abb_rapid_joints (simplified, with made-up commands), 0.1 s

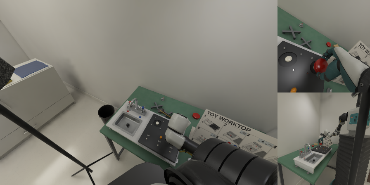R joints -35 39 133 -5 -96 96, 234 -416 948, 0 1 -100, 29 -96 -1, 49, tips 16 11 124, 23 75 125, 6 75 125, -10 43 56, -22 42 51. Torso joints 463. Base. Head -30 44. Camera 60 -46 1569, 62 -36 -70, -50 -87 0
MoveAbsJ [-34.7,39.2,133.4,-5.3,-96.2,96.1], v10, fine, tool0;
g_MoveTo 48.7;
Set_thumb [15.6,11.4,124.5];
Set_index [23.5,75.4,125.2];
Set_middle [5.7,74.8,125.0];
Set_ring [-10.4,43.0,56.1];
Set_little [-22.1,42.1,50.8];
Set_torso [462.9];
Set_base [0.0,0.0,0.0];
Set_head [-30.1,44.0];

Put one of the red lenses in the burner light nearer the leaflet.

MoveAbsJ [-30.4,32.7,126.8,-7.1,-94.6,88.3], v300, fine, tool0;
g_MoveTo 34.0;
Set_thumb [17.1,33.4,121.4];
Set_index [22.9,63.9,123.1];
Set_middle [6.4,64.6,122.6];
Set_ring [-10.7,42.5,55.9];
Set_little [-21.7,42.1,50.7];
Set_base [-0.1,0.1,0.0];
Set_head [-29.9,44.0];
